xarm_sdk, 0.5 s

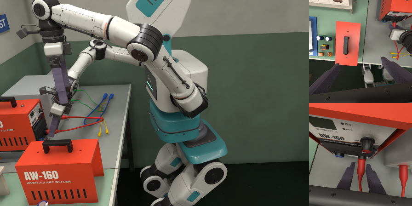R 596 -71 853, 41 -11 -91, -24 -97 1, 34. L 478 175 1146, 0 0 -100, 0 -100 0, 128. Base. Camera 373 995 1484, -21 -86 -46, -97 25 -4
right.set_servo_cartesian([596.2, -70.9, 853.5, 179.6, -25.2, -13.6])
right.set_gripper_position(228)
left.set_servo_cartesian([477.6, 174.9, 1145.6, 180.0, 0.0, 0.0])
left.set_gripper_position(850)
base.move(0.0, 0.0, 0.0)

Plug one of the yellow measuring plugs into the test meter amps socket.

right.set_servo_cartesian([560.0, -67.9, 905.5, 179.6, -24.9, -8.3])
base.move(0.2, 0.0, 0.0)
